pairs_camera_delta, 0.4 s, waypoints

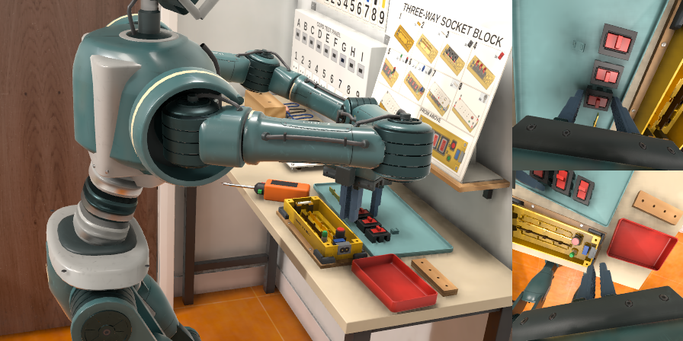R 185 86 1402, -5 92 39, 80 27 -53, 10. L 243 95 1624, -5 92 39, -94 8 -32, 51. Base. Camera 732, 6 -92 -39

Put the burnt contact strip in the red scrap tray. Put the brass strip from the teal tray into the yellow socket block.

R: position x=+0 y=+0 z=+0 rotation rx=-1.7 ry=+26.6 rz=+11.3 grip=+1 | L: position x=+0 y=-38 z=-10 rotation rx=+0.0 ry=+0.0 rz=+0.0 grip=-31 | base forward=+0 left=+0 turn_left=+0.0
